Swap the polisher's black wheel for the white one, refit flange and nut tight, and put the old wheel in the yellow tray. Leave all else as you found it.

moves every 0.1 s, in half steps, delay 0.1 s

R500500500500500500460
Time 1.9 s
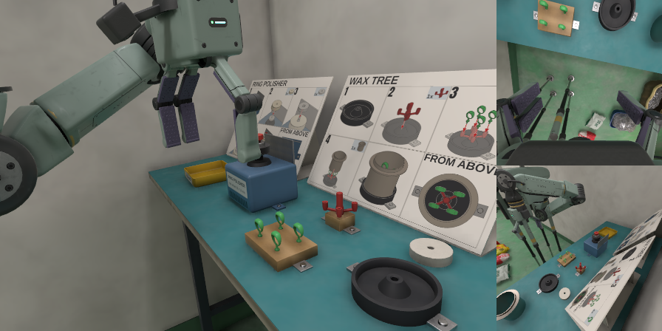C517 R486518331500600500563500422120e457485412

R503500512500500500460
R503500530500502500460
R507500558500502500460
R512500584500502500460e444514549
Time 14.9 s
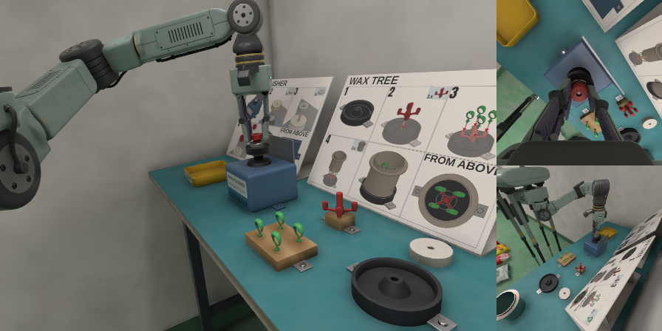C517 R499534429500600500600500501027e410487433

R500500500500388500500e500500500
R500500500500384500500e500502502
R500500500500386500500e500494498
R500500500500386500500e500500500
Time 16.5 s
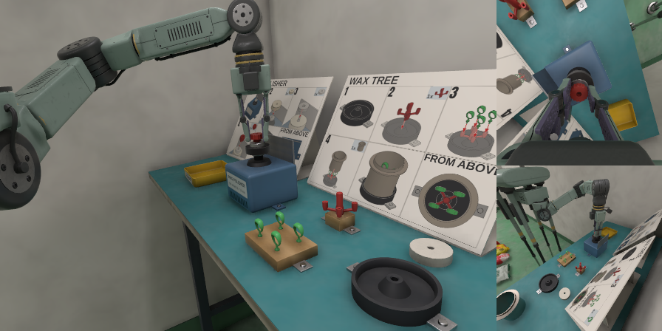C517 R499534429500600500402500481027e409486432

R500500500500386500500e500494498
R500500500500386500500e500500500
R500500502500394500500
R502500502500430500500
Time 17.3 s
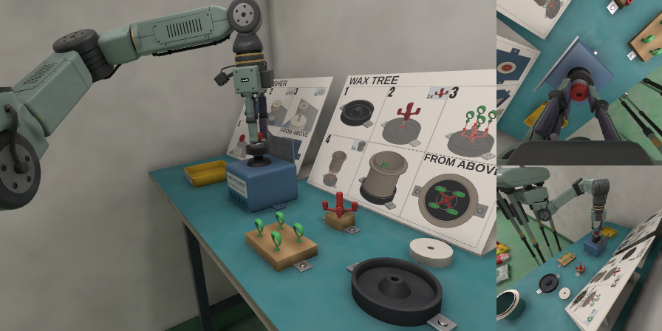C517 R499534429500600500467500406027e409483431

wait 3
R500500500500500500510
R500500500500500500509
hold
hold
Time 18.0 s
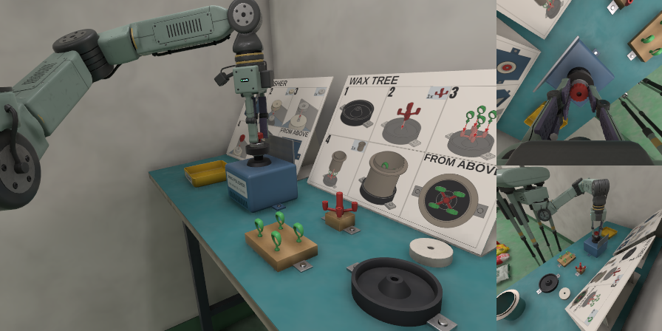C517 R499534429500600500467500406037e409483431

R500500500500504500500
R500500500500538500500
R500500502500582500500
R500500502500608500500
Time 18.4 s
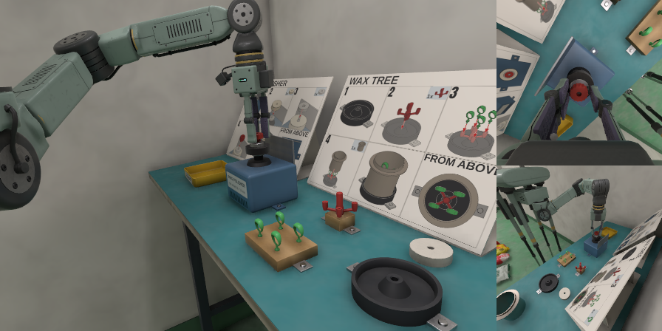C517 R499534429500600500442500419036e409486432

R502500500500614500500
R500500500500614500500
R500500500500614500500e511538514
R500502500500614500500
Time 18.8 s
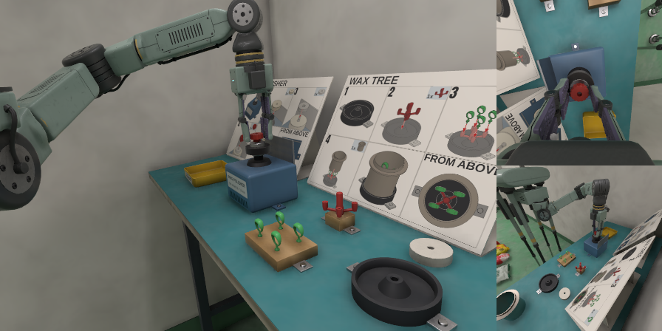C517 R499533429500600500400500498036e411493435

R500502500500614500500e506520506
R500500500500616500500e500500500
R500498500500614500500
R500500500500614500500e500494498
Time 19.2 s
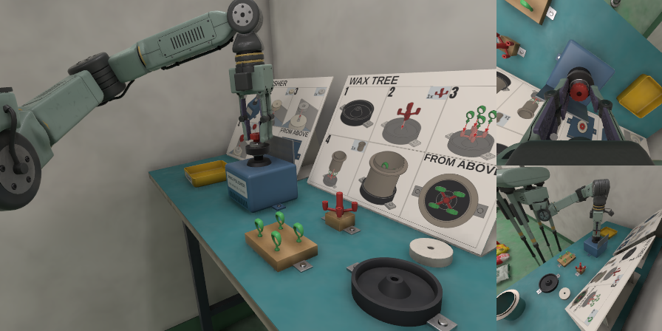C517 R499533429500600500424500565036e411495436

R500502500500616500500
R500500500500616500500e502506502
R500500498500616500500e498494498
R500500500500614500500
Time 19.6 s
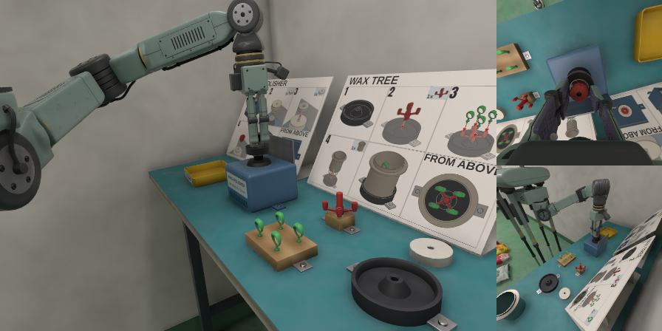C517 R499534429500600500510500600036e412495435

R500500500500614500500e500500500
R500500500500614500500e498494498
R500500500500616500500
R500500500498614500500e498498500
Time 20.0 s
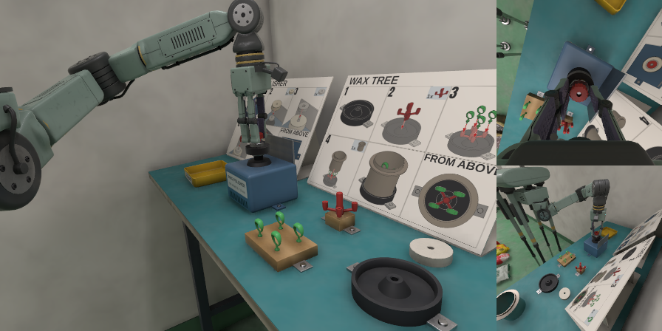C517 R499534429500600500573500568036e412495436

R502500500498614500500e498498500
R500500500500616500500
R500500500500614498500e498496498
R500502500500616500500
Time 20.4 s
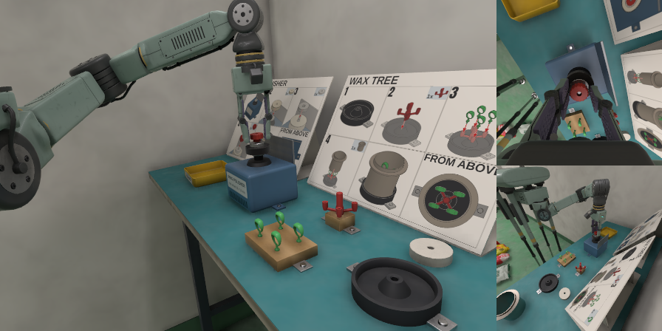C517 R499534429500600500598500481036e412495436

R498498500500614500500e502506502
R500500500500614500500e498498500
R500502502500612500500
R500500500500616500500e504514504
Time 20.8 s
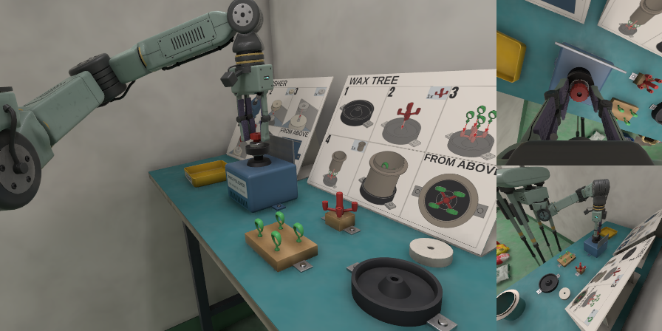C517 R499534429500600500553500415036e412496436

R502500500500612500500
R500500500500580500500
R500500500500532500500
R500500500500506500500
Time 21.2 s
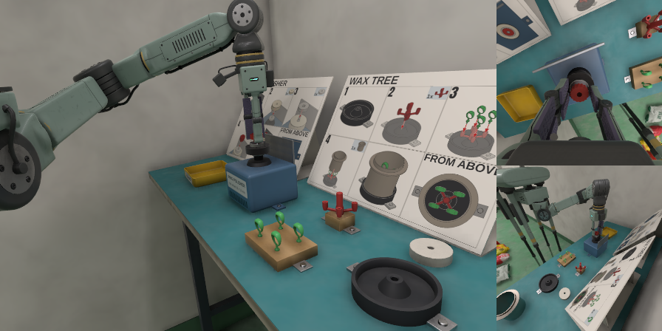C517 R499534429500600500509500400036e413499437

R500500500500500500464
hold
hold
hold
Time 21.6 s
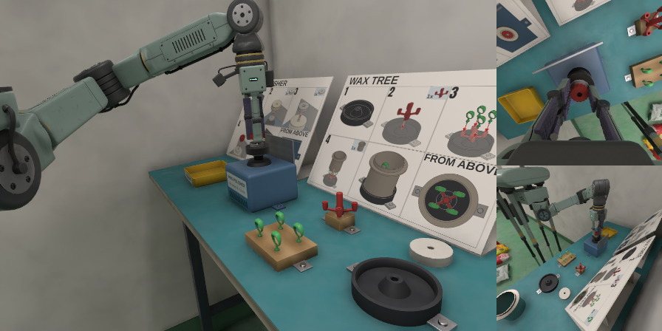C517 R499534429500600500509500400028e413499437

hold
hold
hold
hold
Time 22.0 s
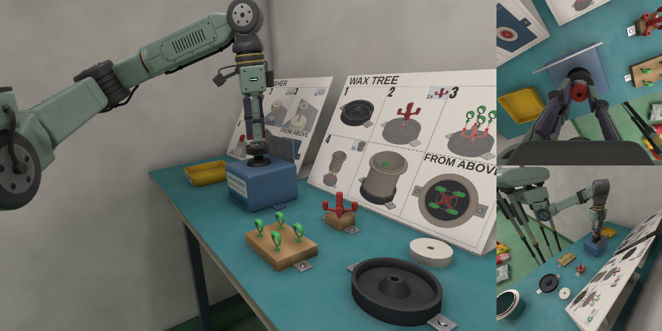C517 R499534429500600500509500400027e413499437

R500500500500496500500
R500500500500462500500
R500500500500418500500
R498500500500392500500
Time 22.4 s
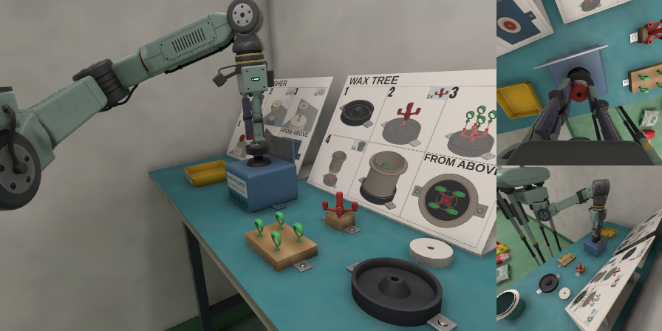C517 R499534429500600500546500411027e412498436

R498500500500386500500
R500500500500384502500e491464488
R500500500500386502500
R500500500500388500500
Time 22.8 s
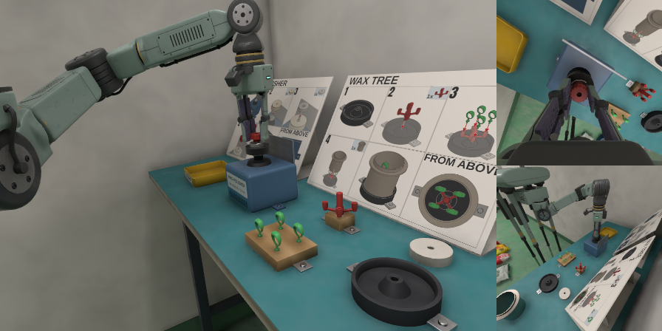C517 R499534429500600500594500465027e410491434

R500500500500388500500
R500500500500384502500e497472488
R500500500500384500500e500490496
R500500500500386500500e502500500
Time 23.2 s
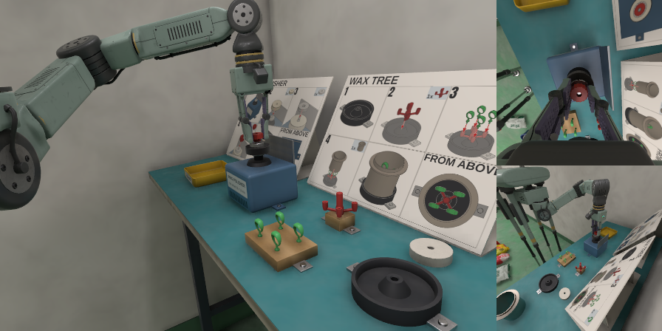C517 R499534429500600500589500546027e409486432

R500500500500386502500e502506502
R500500500500386500500
R500500500500386500500e502502502
R500500500500384500500e502504502
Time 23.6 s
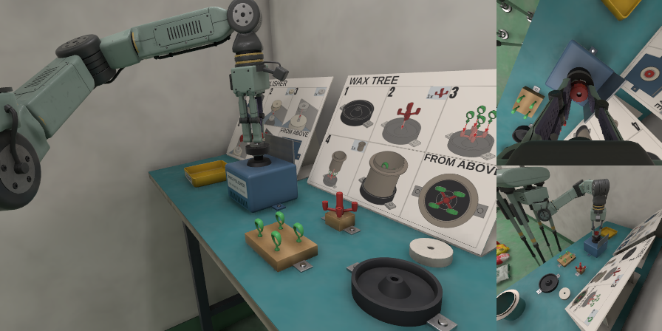C517 R499534429500600500526500597027e409486432

R500498500500384500500e504510504
R500498500500386500500
R500498500500384500500e502500500
R500498500500384500500e502498500
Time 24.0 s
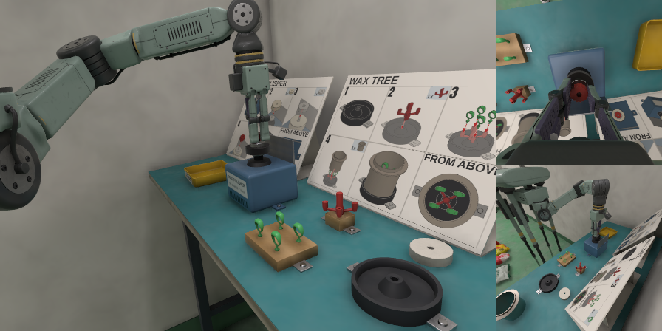C517 R499533429500600500438500578027e409486432

R502498500500384500500e500498500
R500498502500384500500e500500500
R500498502500386500500e500502500
R500498502500384500500e500502500
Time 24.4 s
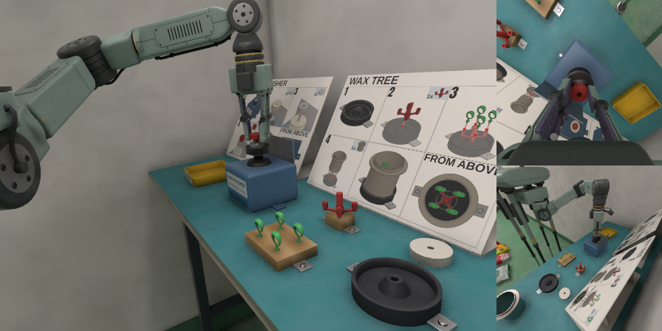C517 R499533429500600500400500507027e409486432

R500498502500384500500
R500498502500384500500e500500500
R500498502500384500500e500498500
R500498502500384500500
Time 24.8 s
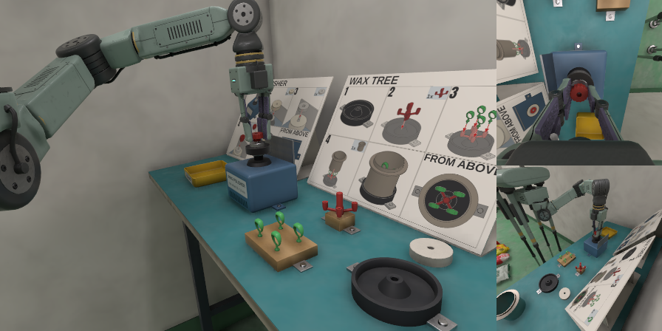C517 R499533429500600500422500437027e409486432

R500498502500390500500
R500498502500420500500
R500498502500466500500
hold
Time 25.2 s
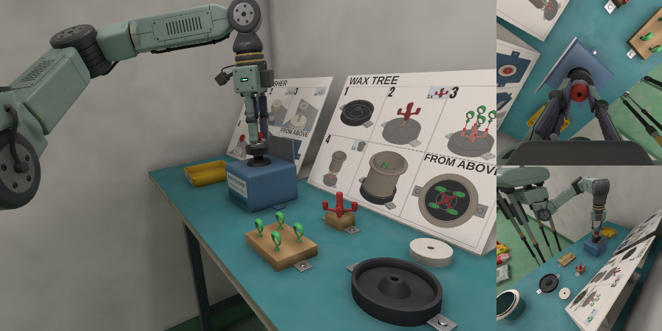C517 R499533429500600500466500406027e409481430

hold
R500500500
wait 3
R500500500500500500510
R500500500500500500509
hold
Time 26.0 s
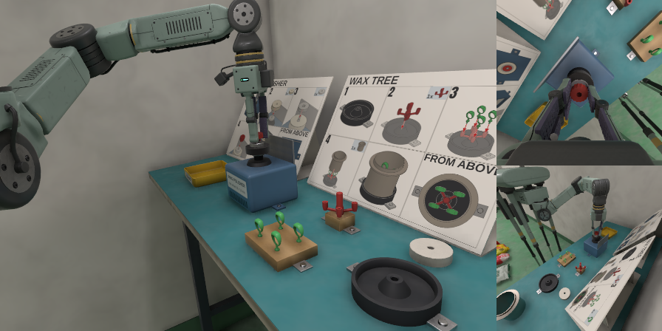C517 R499533429500600500466500406031e409481430

hold
R500500500500510500500
R500500500500550500500
R500500500500592500500
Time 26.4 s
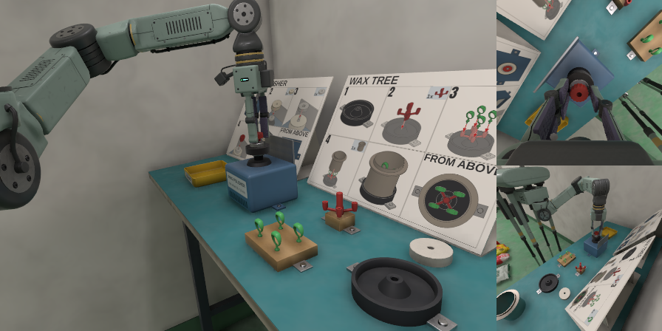C517 R499533429500600500453500412036e409482430

R500500502500612500500
R500500500500614500500
R500500500500614500500
R500500500500616500500e509538514
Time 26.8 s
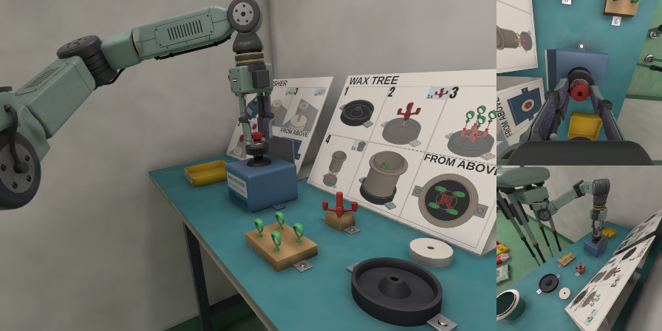C517 R499533429500600500407500464036e410489433

R500500500500614500500
R500500500500612500500
R500500500500614500500
R500500500500616500500e500504502
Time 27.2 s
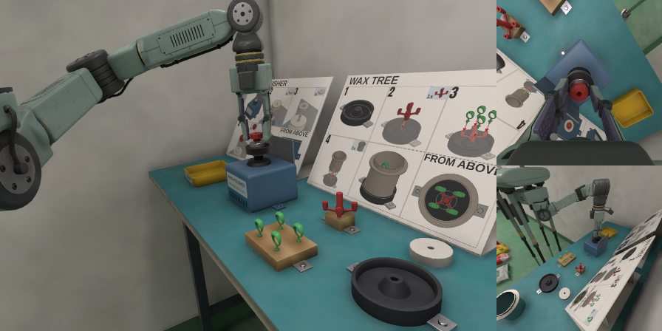C517 R499533429500600500416500554036e412496436

R500502500500614500500
R500500500500614500500e498492498
R500502500500616500500e498494498
R500500500500614498500
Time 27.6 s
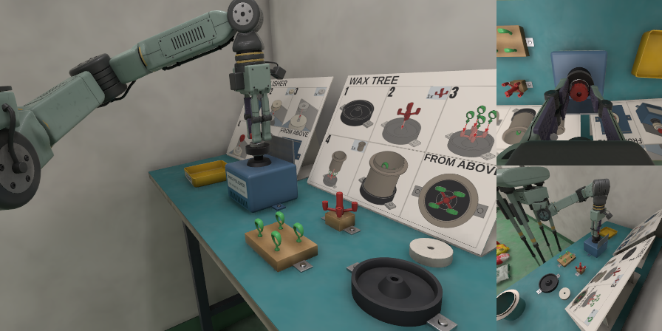C517 R499533429500600500484500599036e412495435

R500500498500614498500e498500500
R500500500500614500500
R500498500500616500500e500500500
R500500500500618500500e498494498
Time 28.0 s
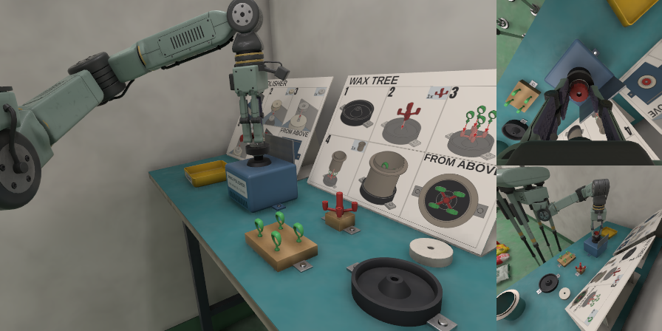C517 R499533429500600500553500585036e412496436

R500500502500616500500
R500500500500616500500e500496498
R502502500500614500500e498494498
R500500500500616500500
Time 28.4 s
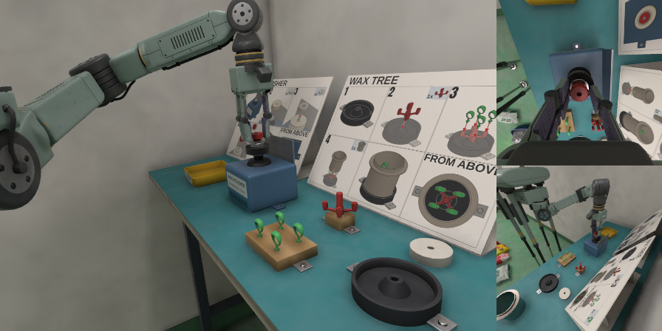C517 R499533429500600500599500517036e411495435

R500498500500616500500e500498500
R500500500500616500500e498498500
R500500500500616500500e500500500
R500500500498614500500e500496498
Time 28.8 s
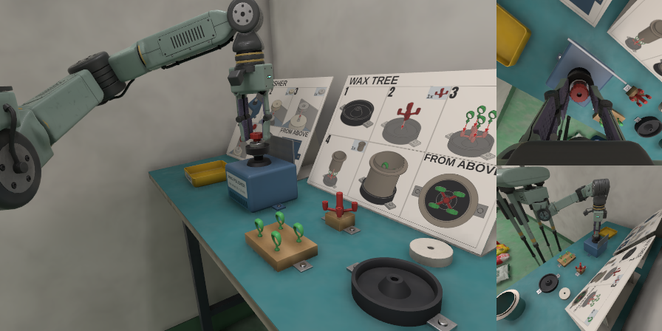C517 R499533429500600500578500437036e411495436

R500500500500612500500
R500500500500604500500
R500500498500566500500
R500500500
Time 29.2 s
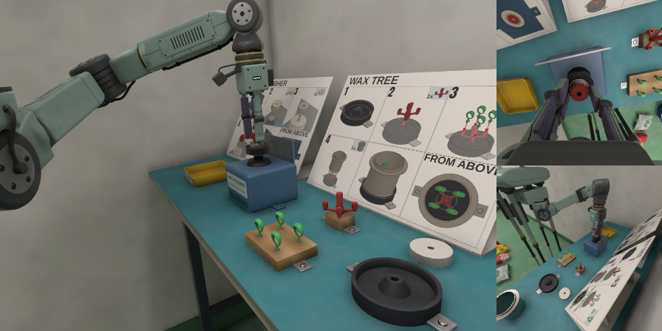C517 R499533429500600500513500401036e412497436

hold
R500500500500500500464
hold
hold
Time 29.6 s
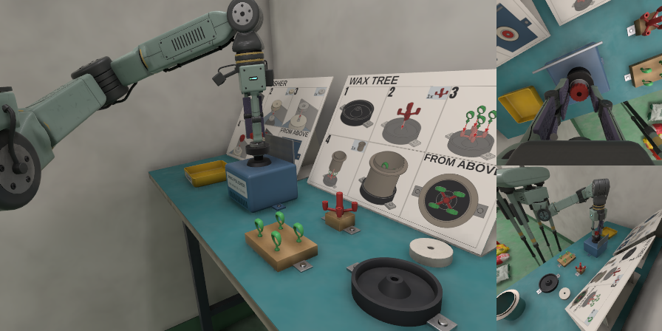C517 R499533429500600500509500400034e412497436

hold
hold
hold
hold
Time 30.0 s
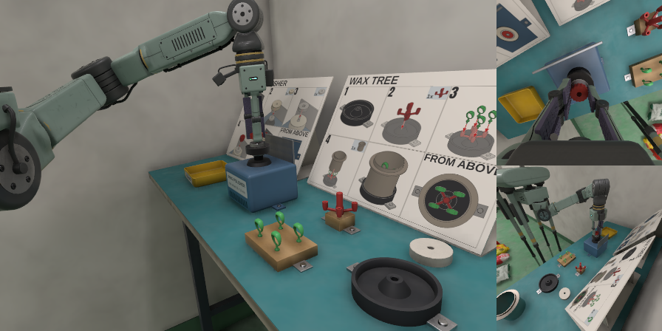C517 R499533429500600500509500400028e412497436

hold
R500500500500488500500
R500500500500448500500
R500500500500408500500
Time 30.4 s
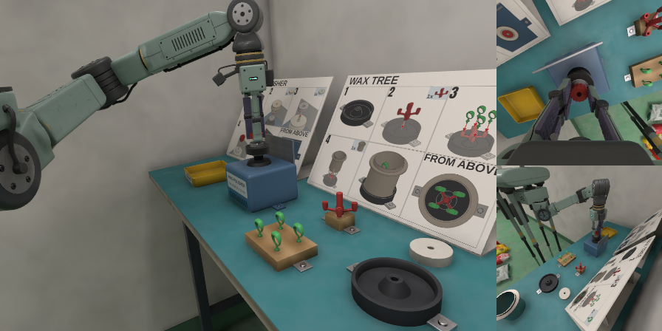C517 R499533429500600500523500403027e412497436

R500500500500388500500e490466490
R500500500500386500500
R500500500500386500500
R500500500500386500500
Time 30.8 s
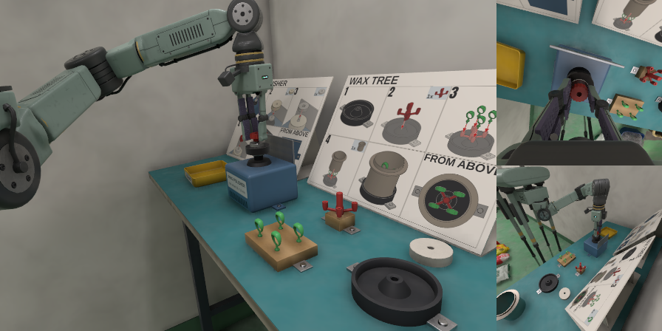C517 R499533429500600500582500442027e410490434

R500500500500384500500
R500500500500384500500e498488494
R500500500500386502500e500494496
R500500500500388502500e502506502
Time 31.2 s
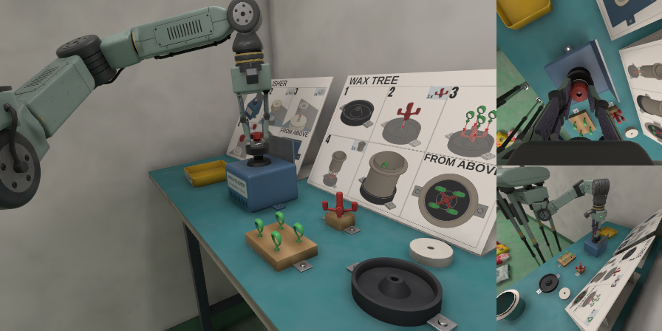C517 R499533429500600500597500523027e409486432

R500500500500386500500
R500500500500386500500e502502502
R500500500500386502500e502502500
R500500500500384500500e502500500
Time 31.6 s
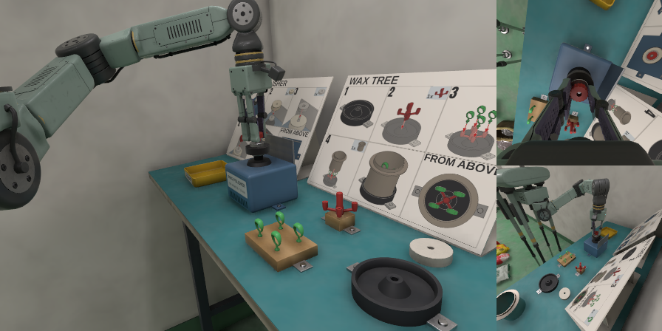C517 R499533429500600500550500587027e409486432

R500500500500384500500e500500500
R500500500500386500500e502500500
R500500500500386500500e502504502
R500500500500386500500
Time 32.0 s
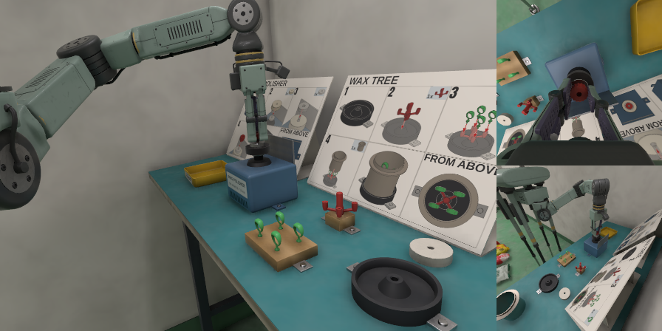C517 R499533429500600500469500595027e409486432

R500500500500384500500e500504502
R500500500500384500500
R500500500500384500500e502510504
R500500500500384500500
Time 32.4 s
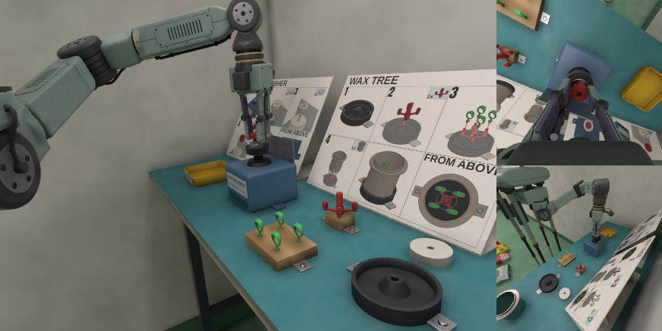C517 R499533429500600500405500531027e409486432

R500500500500384500500e500504502
R500500500500384500500e500500500
R500500500500386500500e500496498
R500500500500384500500e500496498
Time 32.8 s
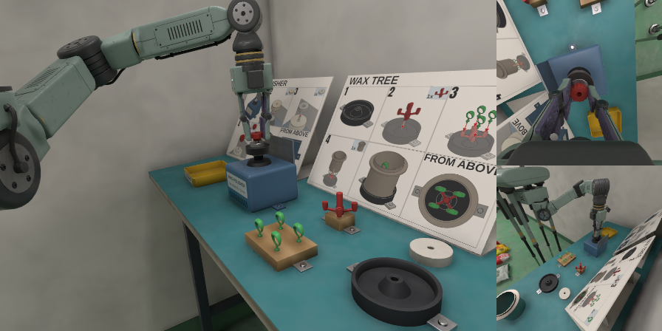C517 R499533429500600500408500460027e409486432

R500500500500382500500
R500500500500394500500e498480490
R500500500500436500500
hold
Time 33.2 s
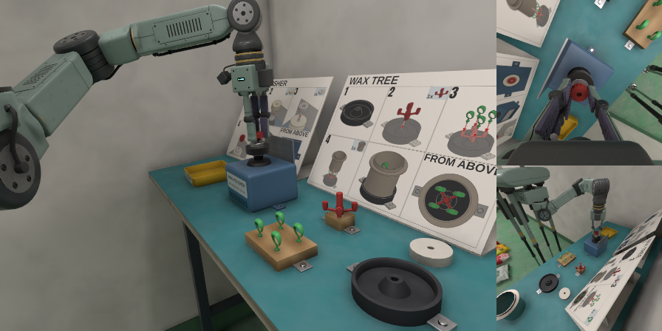C517 R499533429500600500462500407027e409483431

hold
R500500500500500500510
R500500500500500500509
hold
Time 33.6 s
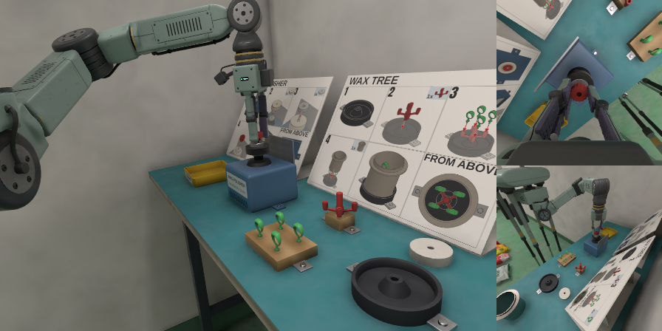C517 R499533429500600500467500406031e409483431

hold
hold
R500500500500530500500
R500500500500574500500
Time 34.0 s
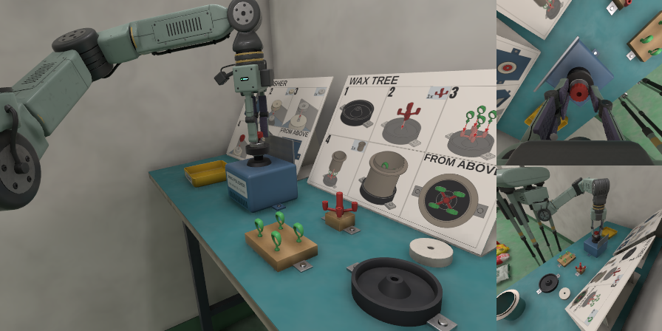C517 R499533429500600500465500406036e409483431

R500500500500604500500
R500500502500614500500
R500500500500616500500
R500500500500616500500e511536514
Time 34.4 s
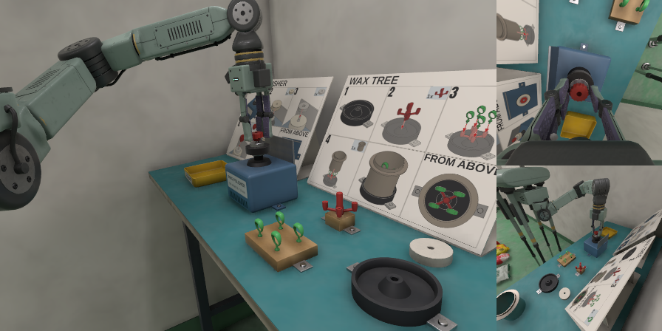C517 R499533429500600500411500455036e410490434

R500502500500612500500
R500502500500612500500
R500500500500614500500e502506502
R500500500500616500500
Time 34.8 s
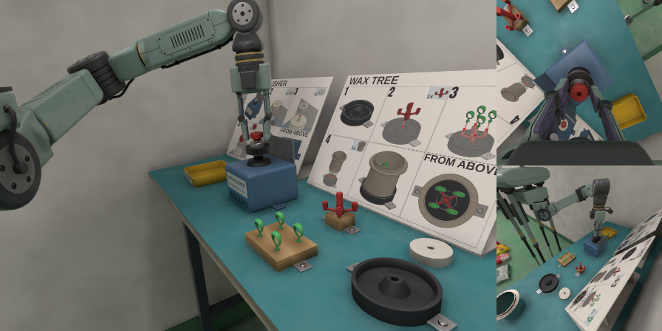C517 R499533429500600500407500536036e412495435

R500500500500614500500e502506502
R500500500500614500500e498494498
R500500500500614500500
R500500500500614500500e498500500
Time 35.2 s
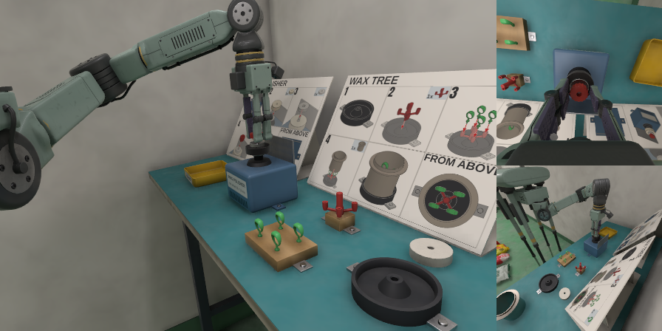C517 R499533429500600500474500597036e412495436

R502502500500614498500e498494498
R500500500500612500500
R500500500500616500500e498494498
R500500500500616500500
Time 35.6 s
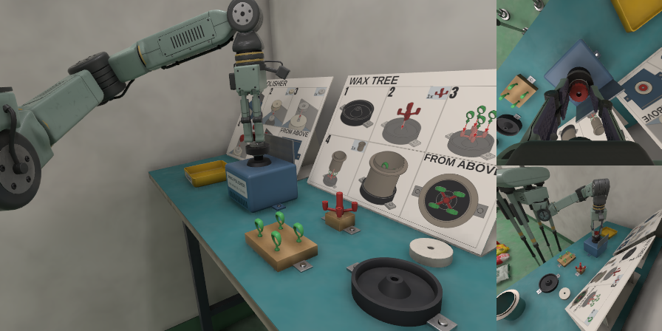C517 R499533429500600500545500589036e412495435

R500500500500614500500e500506502
R500500498498616500500e498494498
R500500500500616500500
R500498500500614500500e500500500
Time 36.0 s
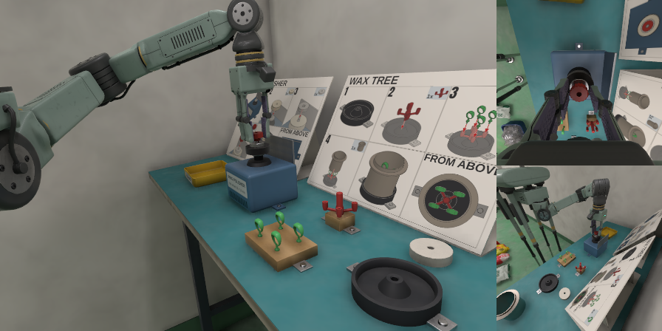C517 R499533429500600500597500526036e411495435

R500500500500614500500e500498500
R500500500500616500500
R500500500500616500500e498500500
R500502500500616500500e500496498
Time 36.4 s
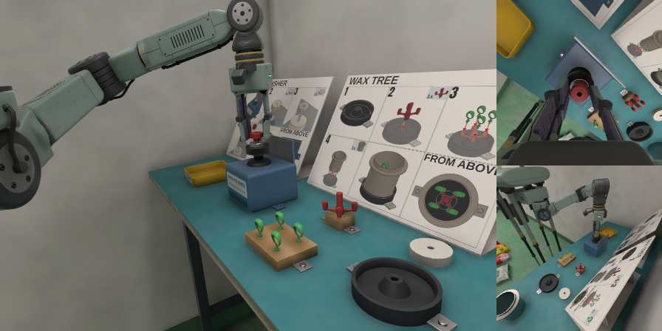C517 R499533429500600500584500446036e412495436

R500500500500614500500
R500500500498614500500
R500500500500586500500
R500500500500542500500
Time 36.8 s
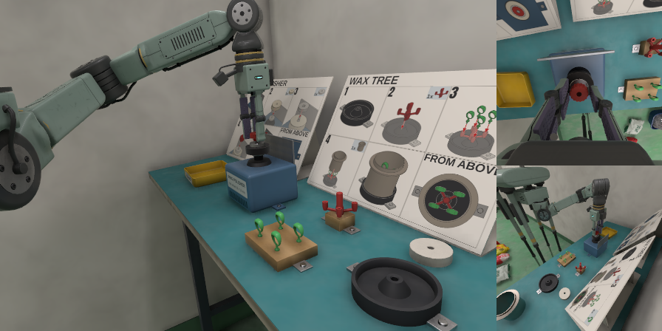C517 R499533429500600500519500402036e412499436

hold
R500500500500500500464
R500500500
hold
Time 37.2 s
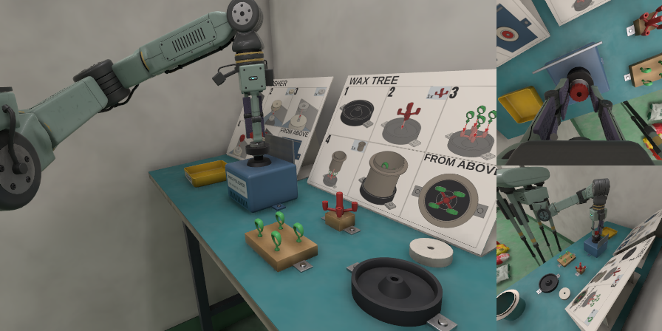C517 R499533429500600500509500400034e413499437

hold
hold
hold
hold
